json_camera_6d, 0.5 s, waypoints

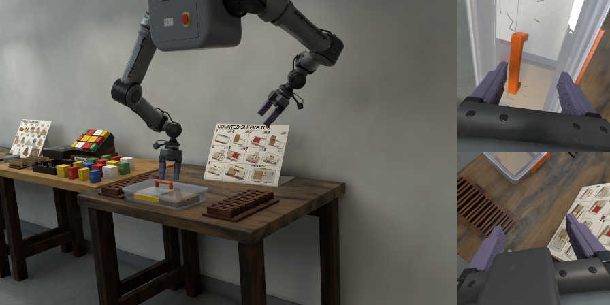R 150 -147 2061, -61 73 29, -17 -48 86, 94. L -263 108 2157, -9 100 0, 63 6 77, 76. Base. Camera 1398, -6 -98 -19
{"right": {"position": [0.150, -0.147, 2.061], "rotation": [-0.770, -0.479, -0.421, -0.170, -0.482, 0.860], "gripper": 0.094}, "left": {"position": [-0.263, 0.108, 2.157], "rotation": [-0.767, -0.073, 0.637, 0.635, 0.059, 0.771], "gripper": 0.076}, "base": [0.000, 0.000, 0.000]}

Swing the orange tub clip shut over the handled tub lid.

{"right": {"position": [0.150, -0.147, 2.061], "rotation": [-0.770, -0.479, -0.421, -0.170, -0.482, 0.860], "gripper": 0.094}, "left": {"position": [-0.216, 0.114, 2.212], "rotation": [-0.767, -0.067, 0.638, 0.547, 0.451, 0.705], "gripper": 0.080}, "base": [0.000, 0.000, 0.000]}
